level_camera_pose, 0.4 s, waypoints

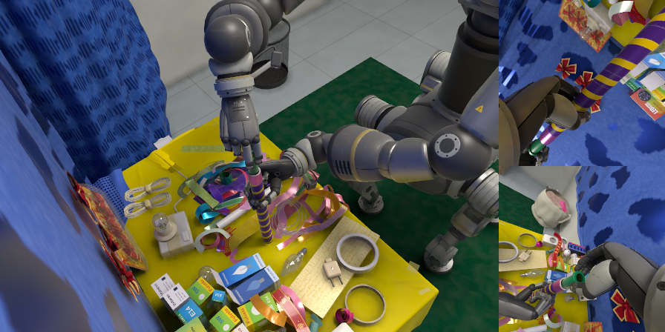R -58 552 479, -2 100 1, 11 1 -99, 18, tips 12 23 104, 20 52 105, 5 54 105, -9 36 47, -18 35 43. L -61 692 467, -24 -10 -97, 97 2 -24, 0, tips 12 -32 103, 19 -46 104, 4 -42 103, -8 -37 47, -18 -35 43. Camera 879, -9 77 63, 99 11 0
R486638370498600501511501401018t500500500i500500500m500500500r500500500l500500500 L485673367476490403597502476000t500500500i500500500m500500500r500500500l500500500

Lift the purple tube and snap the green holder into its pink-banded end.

R486639370498600501511501401003t500517495i499495498m499490496 L485673367476490403597501476000t503489497i499507498m500504498r500501500
